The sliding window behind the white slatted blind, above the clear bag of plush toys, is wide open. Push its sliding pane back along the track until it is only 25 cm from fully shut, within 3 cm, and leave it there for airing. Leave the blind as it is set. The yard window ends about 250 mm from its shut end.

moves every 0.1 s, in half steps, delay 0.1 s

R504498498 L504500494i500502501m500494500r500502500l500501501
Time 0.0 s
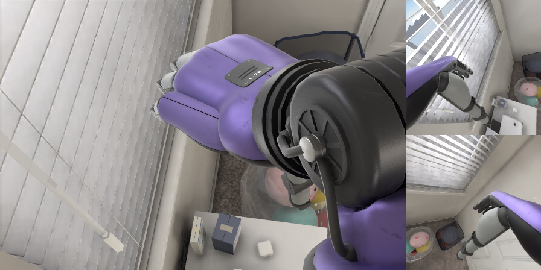C563 R614621442500600500441500581168t526481716i537682718m507683719r478684713l451681680e745567463 L506635314501600501560500420168t526519716i537317718m507317719r478316713l451319680e562620184

Li501496499m500485497r499515503l498511506
Li502515504m500485496r497515503l496513507
Li505515505m500485496r494516503l496513506
Li506515504m500490498r494516502l497513506
Li504516503m500493499r496516501l497514505
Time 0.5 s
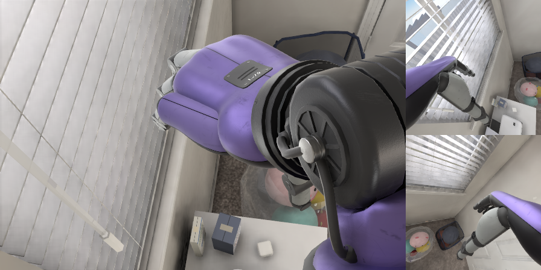C563 R614621442500600500441500581168t526481716i537682718m507683719r478684713l451681680e746567463 L506635314501600501560500420168t526519716i541333723m507297715r473335716l447335688e562620183

Li501516502m500494499r499515501l497514504
Li499516502m500494499r501515500l498514504
Li499516501m500495499r502515499l498514503
Li499516501m500496500r502515499l499514502
Li499516500r502515498l499514502
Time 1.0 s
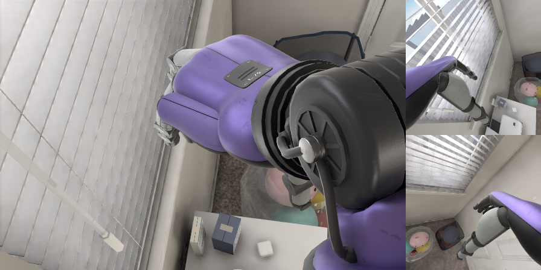C563 R614621442500600500441500581168t526481716i537682718m507683719r478684713l451681680e746567463 L506634314501600501560500420168t526519716i542359726m507288714r472361716l443359695e562620183

Li498515499r502515498l500514501
Li498515499r502514497l501514501
Li498515498r502514497l503513500
Li498515498r502514496l504512499
Li498515497r502514496l505512499
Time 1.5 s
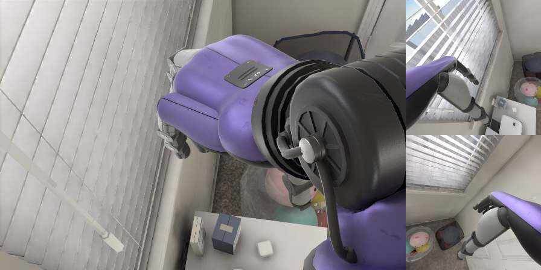C563 R614621442500600500441500581168t526481716i537682718m507683719r478684713l451681680e746567463 L506634314501600501560500420157t526519716i539384725m507286714r476385712l444381696e562620183

L506498494i499515497r502513495l505512498
Li499515496r502513495l505512498
Li499512496r502513494l505512497
Lr501513494l505511497
Li499505498r501512493l505511496
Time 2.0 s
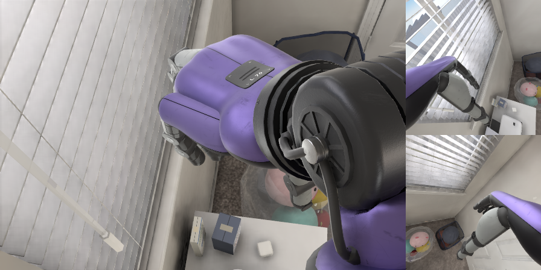C563 R614621442500600500441500581168t526481716i537682718m507683719r478684713l451681680e745567463 L506634314501600501560500420146t526519716i537408719m507286714r479407704l453401693e563620183

L504502498500502502500i499505498r502512493l504509497
L508512504498502508500i500504498r502512492l503507497
L510524510496502514500r502511492l502505497
L512536520494504520500i500502498r501511492
L514546528492506526500i500502498r501510492l501503498
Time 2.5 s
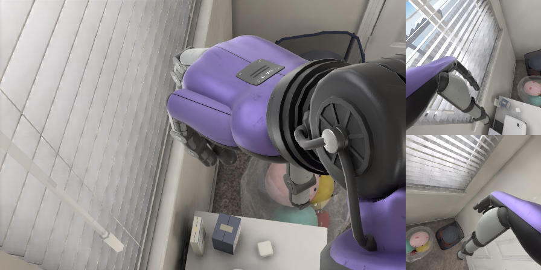C563 R614621442500600500441500581168t526481716i537682718m507683719r478684713l451681680e745567463 L506638316495600499559502419143t526519716i537413716m507286714r482427691l458414687e564619182

L510556536490508532500i500503498r500507493l502503497
L504560540490508536500i500504497r501504494
L496558542490508536500i499504497r501502495l502503497
L488554542490508534500i499504497r501502496l502503497
L482550542490508532500i499504497r500501496l502503497e419570573
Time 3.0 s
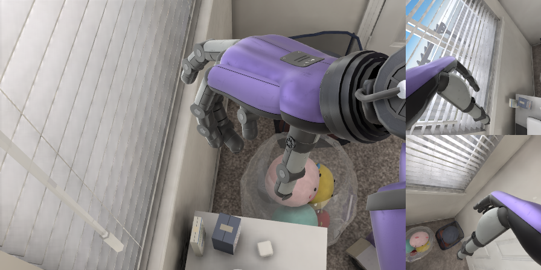C563 R614621442500600500441500581168t526481716i537682718m507683719r478684713l451681680e745567463 L505652326465593489553510416140t526519716i536419711m507286714r483436681l460419683e562618184

L480544540488508532500i500504497l502503497
L482534536488506530500i500503497r500500499l502503497
L484526530488506528500i500503497l502503497
L486522530486504526500i500503497l502503497
L490522538484504528500i500503497l503502497
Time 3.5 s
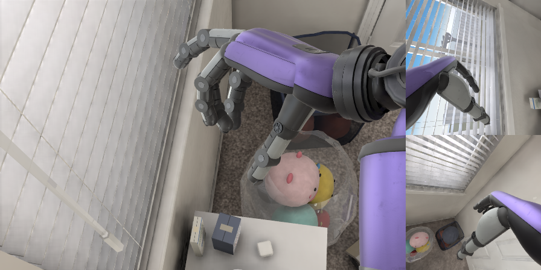C563 R614621442500600500441500581168t526482716i537682718m507683719r478684713l451681680e746567463 L498661337441578481546514412137t526519716i536425706m507286714r483437677l461424678e548632198

L494524542482502530500i500503497l503502497e423670653
L496524544480500532500i499503497l502502497
L502518544478500534500i499503497l502502497
L506516542478500532500i500503497l502502497
L508518542478500532500i500502497l503502497
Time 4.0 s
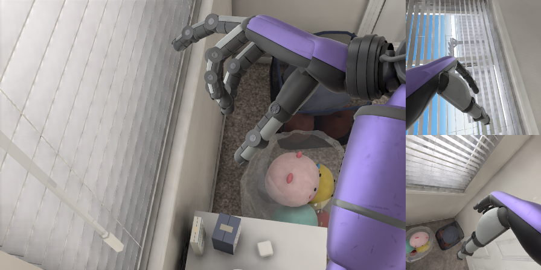C563 R614621442500600500441500581168t526481716i537682718m507683719r478684713l451681680e746567463 L495665348422555471541512410135t526519716i535430701m507286714r483438677l462427674e534662224

L506520542478500532500i500502497l503502497
L506524544480498532500i500502497l503502497
L506524544480498532500i500502497l502502497
L508528544480498532500i500502497l502502497
L506530542480498532500i500502497l503501497
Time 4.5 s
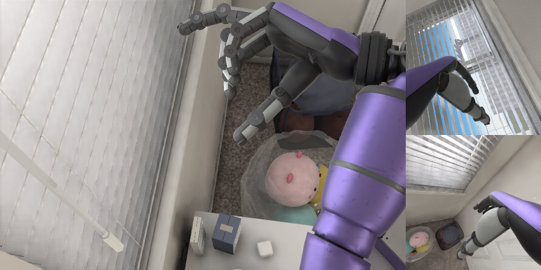C563 R614621442500600500441500581168t526481716i537682718m507683719r478684713l451681680e746567463 L496669359411524462541509409133t526519716i535434696m507286714r483437678l463430670e532678246

L502530540480498532500i500502497l503501497
L500528536482498528500i500502497l503501497
L500524530486500522500i500502497l503501497
L500518522488500518500i500502496l503501497
L500512514492502510500l503501497
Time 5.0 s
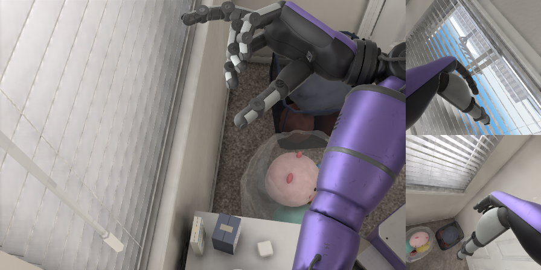C563 R614621442500600500441500581168t526481716i537682718m507683719r478684713l451681680e746567463 L496675369410495457543507410131t526519716i535437691m507286714r483438677l464431666e533688258

L502504504496502504500i499501498
L502498498
L502498498i500500499
hold
hold
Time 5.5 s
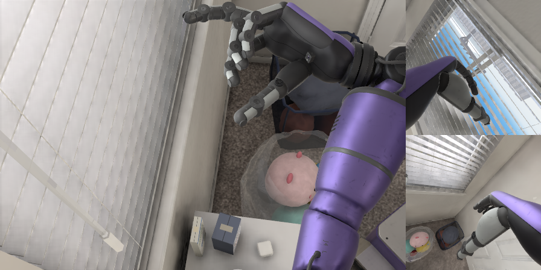C563 R614621442500600500441500581168t526481716i537682718m507683719r478684713l451681680e746567463 L496676370410490457542506410130t526519716i534438688m507286714r483438677l464432665e534690260

hold
L486498504500496498500e498502528
L468496512502490498500e498506546
L452494520502484500500e501512564
L446494526502482500500e503514574
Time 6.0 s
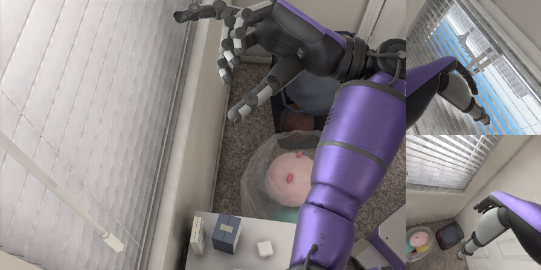C563 R614621442500600500441500581168t526481716i537682718m507683719r478684713l451681680e746567463 L491675372412491453547507412131t526519716i535438688m507286714r483438677l464432665e533689262

L444492528502482500500e503510576
L444490526502484500500
L450490524502488500500
L456490522504490500500
L466492516502494500500
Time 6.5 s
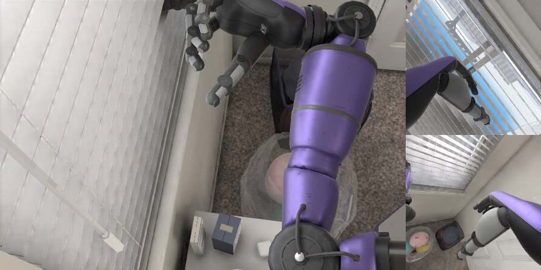C563 R614621442500600500441500581168t526481716i537682718m507683719r478684713l451681680e746567463 L477674378423492437563508423131t526519716i535438688m507286714r483438677l464432665e534691280

L476494510502498500500
L490496504
R502498494 Lm501494497
Lm500489495
L496498496m499487494
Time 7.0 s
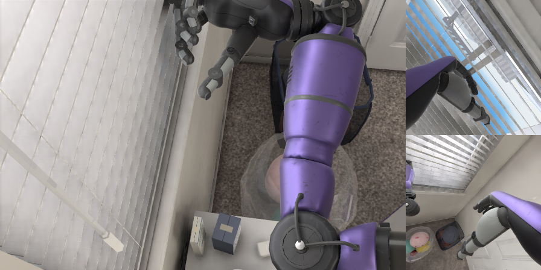C563 R614621442500600500441500581168t526481716i537682718m507683719r478684713l451681680e746567463 L473673380425493435565509424128t526519716i535438688m508291715r483438677l464432665e535691285

L498498496m499485493
L496498486m498485493
L494498472
L494498454m500501501
L491498438m502510506
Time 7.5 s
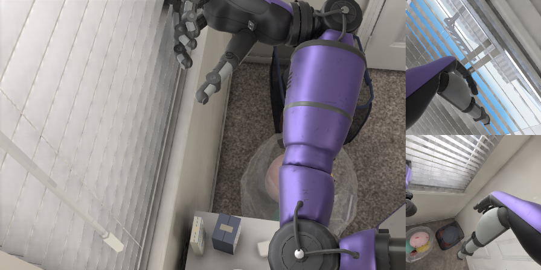C563 R614621442500600500441500581168t526481716i537682718m507683719r478684713l451681680e746567463 L472674377423493436563509423136t526519716i535438688m505274707r483438677l464432665e534690281

L487496422m503514507e494490460
L481498410m504515507
L479498402m504518509
L481498400
L481498402502482498500
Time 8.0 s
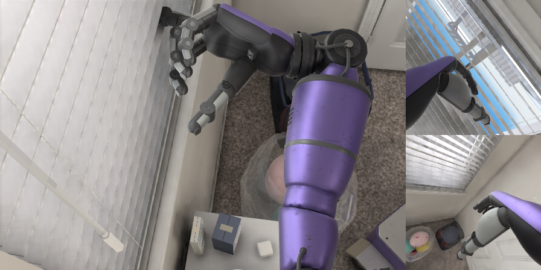C563 R614621442500600500441500581168t526481716i537682718m507683719r478684713l451681680e746567463 L470673361420492441559508419143t526519716i535438688m507262701r483438677l464432665e532686260

L481500404
L481500406m503519511
L481502404e502486476
L481500402m503518510
L481500402
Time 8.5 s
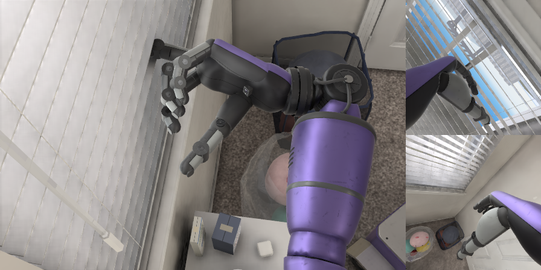C563 R614621442500600500441500581168t526481716i537682718m507683719r478684713l451681680e745567463 L467673341420492441558509419143t526519716i535438688m507260700r483438677l464432664e533677239

L479500402
L479500404m503520511
L481500408
L481500416
L483500430m503519511
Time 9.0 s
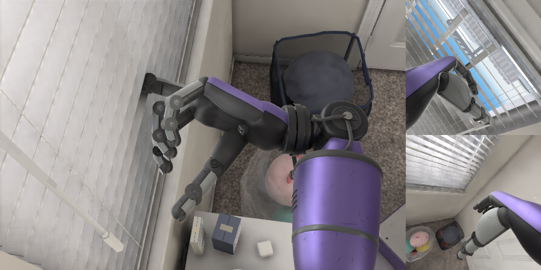C563 R614621442500600500441500581168t526481716i537682718m507683719r478684713l451681680e745567463 L464673320420492441558509419144t526519716i535438688m508260700r483438677l464432664e538660216

L488500444
L490500462
Lm503517510
Lm504515509
hold
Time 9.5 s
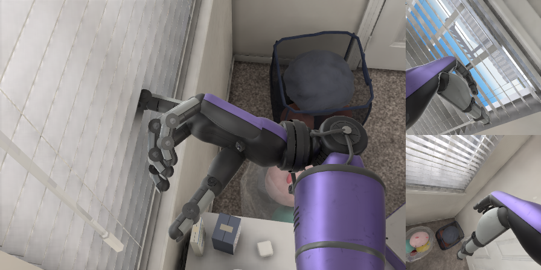C563 R614621442500600500441500581168t526481716i537682718m507683719r478684713l451681680e746567463 L463673315420492440559509420142t526519716i535438688m508262701r483438677l464432664e540656212

L492500486
L500500502
L514502522
L540506532
L566506533m502510505
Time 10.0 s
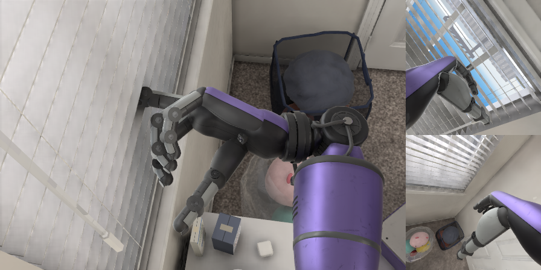C563 R614621442500600500441500581168t526481716i537682718m507683719r478684713l451681680e746567463 L465674318422493437562509422138t526519716i535438688m511271707r483438677l464432664e538661216

L582504525m501504502e481566580
L584506517e485558570
L564504509
L544506506
L534504504
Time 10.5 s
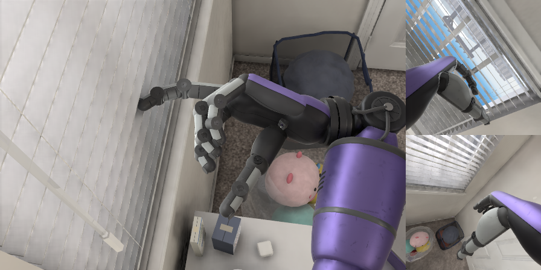C563 R614621442500600500441500581168t526481716i537682718m507683719r478684713l451681680e745567463 L484675324423493436563509423134t526519716i535438688m512278711r483438677l464432664e535672227

L536502508e500562550
L538500508e512588546
L544504506e524614548
L552506506e532622552
L556508510e538622558
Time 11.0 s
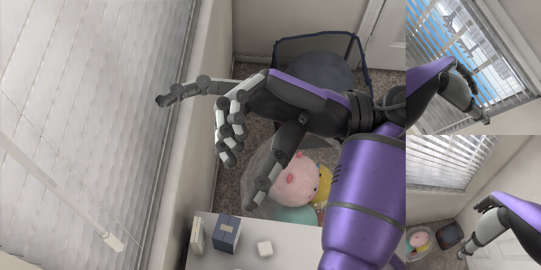C563 R614621442500600500441500581168t526481716i537682718m507683719r478684713l451681680e745567463 L495677326424495435564508424134t526519716i535438688m512279711r483438677l464432664e540691235

L568506513e547628566
L578508515e557632576
L576508513e557616574
L562506509e549590566
L538504504e528554548
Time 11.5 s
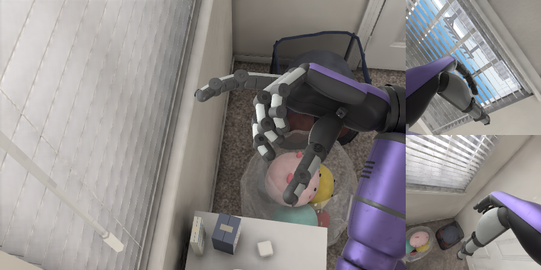C563 R614621442500600500441500581168t526481716i537682718m507683719r478684713l451681680e745567463 L511678330424495436564508424134t526519716i535438688m512279711r483438677l464432664e550715244

hold
L502498498
L502500498
hold
hold
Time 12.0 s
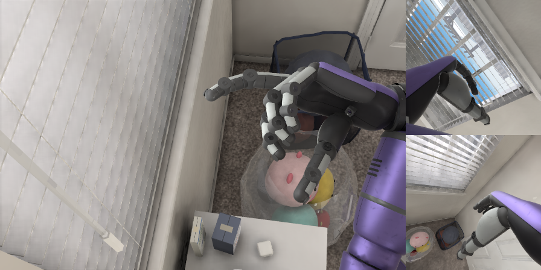C563 R614621442500600500441500581168t526481716i537682718m507683719r478684713l451681680e746567463 L514679330425493435565509424134t526519716i535438688m512279711r483438677l464432664e554721248

hold
L504498498
hold
hold
L502498498
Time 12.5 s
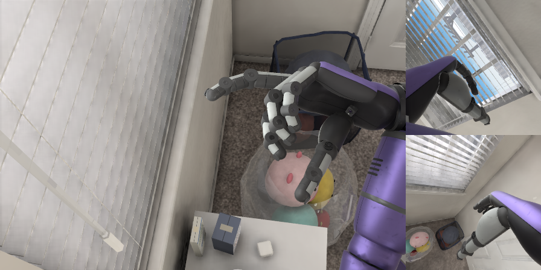C563 R614621442500600500441500581168t526481716i537682718m507683719r478684713l451681680e746567463 L514679330425493435565508424134t526519716i535438688m512279711r483438678l464432664e554721249

hold
Lt500488501i503428533m494544509r495440534l488453529
L502498498t500497501i502396535m494534508r491392537l485401522
Lt500503499i501404520m496522505r497394524l488405509
Li499449497m500504500l497445490
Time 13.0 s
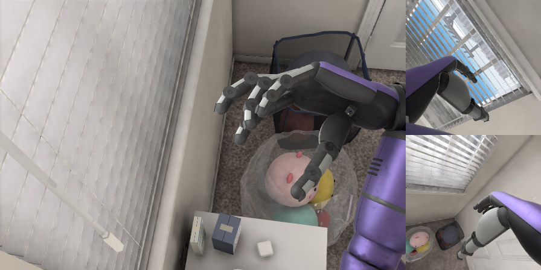C563 R614621442500600500441500581168t526481716i537682718m507683719r478684713l451681680e746567463 L514679330425493435565508424155t526514717i537351724m507314719r476354716l448357693e554721249

Li500479495r502479497l503478491
hold
Lr500497499
Ll501498499
hold
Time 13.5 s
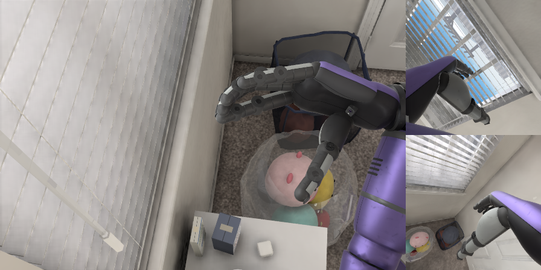C563 R614621442500600500441500581168t526481716i537682718m507683719r478684713l451681680e746567463 L514679330425493435565508424168t526518716i537318718m507317719r478316713l451320680e554721249

hold
hold
hold
hold
hold
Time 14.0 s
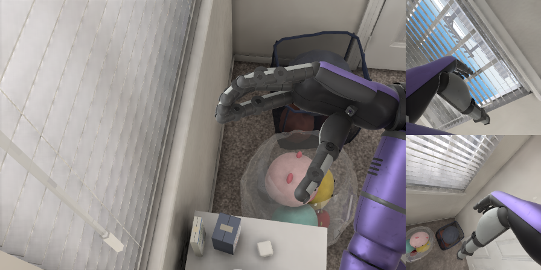C563 R614621442500600500441500581168t526481716i537682718m507683719r478684713l451681680e746567463 L514679330425493435565508424168t526518716i537318718m507317719r478316713l451319680e554721249

hold
hold
hold
hold
hold
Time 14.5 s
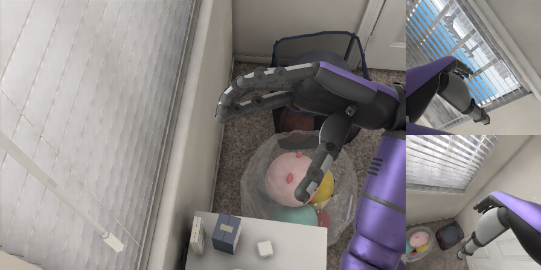C563 R614621442500600500441500581168t526481716i537682718m507683719r478684713l451681680e746567463 L514679330425493435565508424168t526518716i537318718m507317719r478316713l451319680e554721249

hold
hold
hold
hold
hold
